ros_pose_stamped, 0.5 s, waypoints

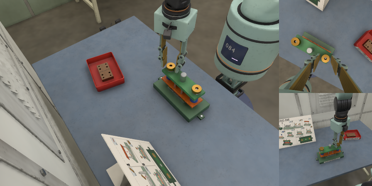R 499 -55 156, 0 0 -100, 36 -93 0, 52. Base. Camera 929 376 790, -31 -50 -81, -81 59 -6
pose: {position: {x: 0.4993, y: -0.0547, z: 0.1565}, orientation: {x: -0.983, y: -0.184, z: -0.001, w: 0.000}}
gripper: {position: 0.0521}
base: {forward: 0.0000, left: 0.0000, turn_left: 0.000}

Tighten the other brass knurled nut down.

pose: {position: {x: 0.4904, y: -0.0534, z: 0.2294}, orientation: {x: -0.983, y: -0.185, z: -0.001, w: 0.000}}
gripper: {position: 0.0825}
base: {forward: 0.0000, left: -0.0001, turn_left: 0.000}
